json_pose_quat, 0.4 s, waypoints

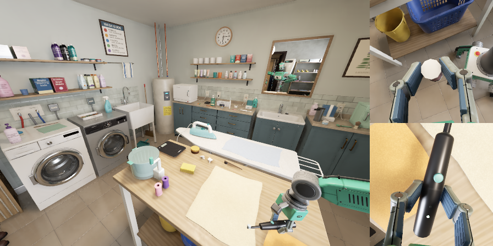R 310 -490 949, 5 17 -98, 97 -26 0, 27. L 294 239 998, 30 -64 -71, -91 -42 0, 27. Base. Head -20 22. Camera 128 -33 1523, 87 -31 -38, -34 -94 0
{"right": {"position": [0.310, -0.490, 0.949], "rotation": [0.052, -0.790, -0.607, -0.071], "gripper": 0.027}, "left": {"position": [0.294, 0.239, 0.998], "rotation": [0.204, 0.780, -0.496, 0.323], "gripper": 0.027}, "base": [0.000, 0.000, 0.000], "head": [-0.344, 0.391]}

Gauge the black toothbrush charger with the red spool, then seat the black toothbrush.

{"right": {"position": [0.312, -0.477, 0.959], "rotation": [0.079, -0.782, -0.611, -0.090], "gripper": 0.000}, "left": {"rotation": [0.205, 0.780, -0.496, 0.323], "gripper": 0.000}}
